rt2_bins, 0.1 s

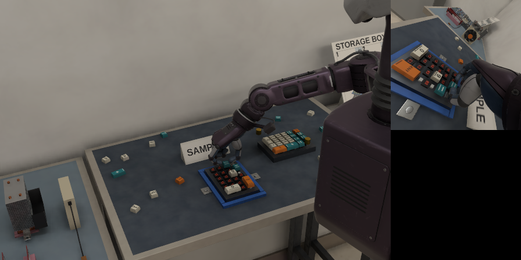R 514 -66 30, 1 3 -100, 36 93 3, 10, tips 15 24 91, 15 55 92, 5 37 62, -8 33 56, -17 32 50. Base. Camera -265 585 758, 69 -50 -52, -60 -80 -4

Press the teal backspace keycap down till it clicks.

0 127 127 128 128 128 126 247 128 128 128 128 128 128 128 128 128 128 128 128 128 128 128 128 128 128
